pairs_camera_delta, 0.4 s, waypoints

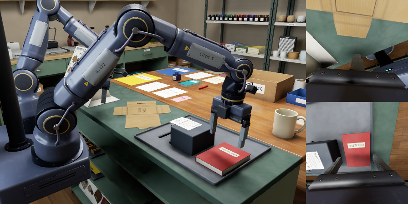R 233 109 826, -3 92 39, 62 32 -72, 98. L -238 -6 1252, -15 94 32, 10 34 -94, 0. Base. Camera 481, -2 -94 -34

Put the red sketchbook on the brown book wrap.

R: position x=+0 y=+7 z=+2 rotation rx=+0.1 ry=+0.0 rz=+0.0 grip=+11 | L: position x=+0 y=+0 z=+0 grip=+1 | base forward=+0 left=+0 turn_left=+0.0
